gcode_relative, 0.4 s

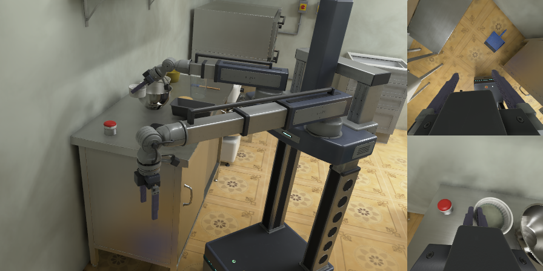R 551 -609 1090, 57 -49 -66, -65 -76 0, 8. L 793 170 1009, 0 0 -100, 0 -100 0, 80. Camera 1117 948 1702, -48 -75 -46, -86 51 8

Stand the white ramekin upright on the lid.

T1 G91 G1 X-80.7 Y-31.8 Z-0.3 A-0.2 B0.2 C0.1 S0.0
